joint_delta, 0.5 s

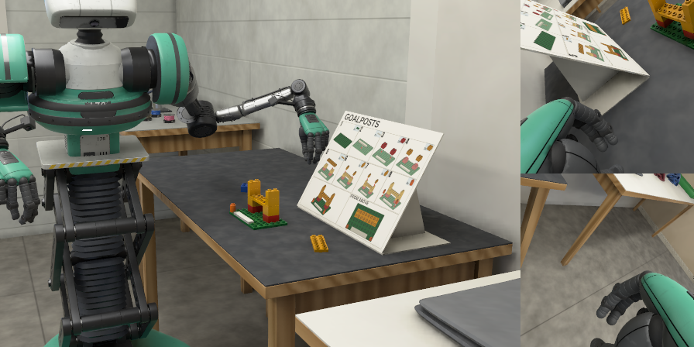R joints 58 75 -56 125 65 -56 21, 470 -215 127, 0 -1 -100, 87 50 -1, 22, tips 15 28 124, 24 65 125, 6 65 125, -10 40 66, -21 39 59. L joints -39 22 87 102 85 -91 -58, 99 628 104, -1 1 -100, -100 4 1, 22, tips 15 -28 124, 23 -65 125, 6 -66 125, -10 -40 66, -22 -39 60. Torso joints 208. Base. Camera 1788 -247 499, -90 38 -23, 39 92 0

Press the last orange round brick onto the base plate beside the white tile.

R500500500500500499500501t500500500i500500500m500500500r500500500l500500499 L500500500500500500499499t500500500i500500500m500500500r500500500l500500500 B499501495
